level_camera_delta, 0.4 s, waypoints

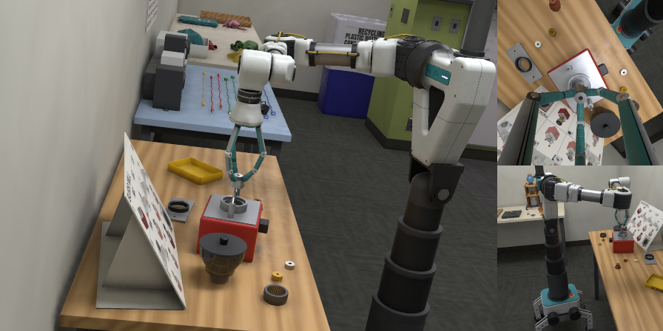R 53 570 1524, 0 100 0, 42 0 -91, 18, tips 0 -15 199, 14 8 200, -13 8 199. Base. Camera 772, 5 33 94, 99 -14 0

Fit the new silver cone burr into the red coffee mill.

R500511501500500500485t500515495i478487491m520491492 B500500500
